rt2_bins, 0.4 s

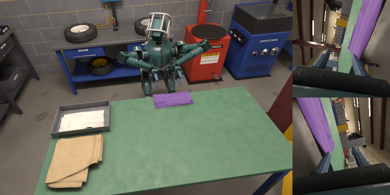R 460 -112 892, 100 -3 -2, 2 -1 100, 61. L 466 84 893, 100 -4 -1, -1 1 -100, 62. Base. Camera 1589 -351 1823, -72 9 -69, 17 98 -5

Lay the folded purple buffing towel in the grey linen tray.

0 128 128 100 128 128 128 113 128 128 100 128 128 128 112 128 128 128
